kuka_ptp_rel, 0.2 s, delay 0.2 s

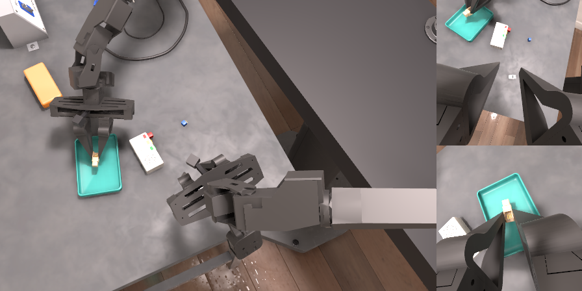R joints 27 49 68 36 33 122, 602 -116 818, 34 54 -77, 86 -51 2, 11. L joints 36 34 76 39 51 107, 471 52 915, 2 -63 -78, -100 -3 0, 30. Camera 603 287 1623, -25 -34 -91, -86 50 5

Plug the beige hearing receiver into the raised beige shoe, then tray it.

R: PTP_REL {A1 0.00, A2 0.04, A3 -0.06, A4 -0.08, A5 -0.04, A6 0.04}
R: GRIP(6.9)
